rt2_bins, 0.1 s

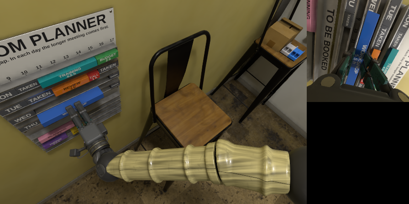R 945 175 1048, 95 33 1, -1 0 100, 25. Base. Camera 574 82 1633, 48 -26 -84, -32 -94 11

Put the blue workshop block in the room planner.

0 130 129 128 128 128 128 255 128 128 128
